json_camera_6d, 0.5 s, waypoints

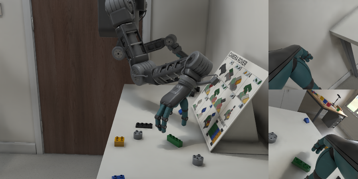R 131 120 952, -3 96 30, -85 13 -50, 78, tips 14 0 124, 24 93 126, 7 94 126, -10 40 65. L 326 -111 1801, -1 96 29, -98 -6 17, 96, tips 15 12 123, 21 -106 124, 4 -106 125, -13 -107 122. Base. Camera 449, 1 -96 -29
{"right": {"position": [0.131, 0.120, 0.952], "rotation": [0.520, 0.266, -0.812, -0.854, 0.131, -0.504], "gripper": 0.078, "thumb": [0.014, 0.000, 0.124], "index": [0.024, 0.093, 0.126], "middle": [0.007, 0.094, 0.126], "ring": [-0.010, 0.040, 0.065]}, "left": {"position": [0.326, -0.111, 1.801], "rotation": [-0.182, 0.284, -0.941, -0.983, -0.059, 0.172], "gripper": 0.096, "thumb": [0.015, 0.012, 0.123], "index": [0.021, -0.106, 0.124], "middle": [0.004, -0.106, 0.125], "ring": [-0.013, -0.107, 0.122]}, "base": [0.000, 0.000, 0.000]}

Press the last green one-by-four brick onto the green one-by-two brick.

{"right": {"position": [0.136, 0.150, 0.948], "rotation": [0.520, 0.265, -0.812, -0.854, 0.133, -0.503], "gripper": 0.055, "thumb": [0.015, 0.013, 0.125], "index": [0.024, 0.083, 0.126], "middle": [0.007, 0.081, 0.126], "ring": [-0.010, 0.040, 0.066]}, "left": {"position": [0.326, -0.111, 1.801], "rotation": [-0.182, 0.284, -0.941, -0.983, -0.059, 0.172], "gripper": 0.096, "thumb": [0.015, 0.012, 0.123], "index": [0.021, -0.106, 0.124], "middle": [0.004, -0.106, 0.125], "ring": [-0.013, -0.107, 0.122]}, "base": [0.000, 0.000, 0.000]}
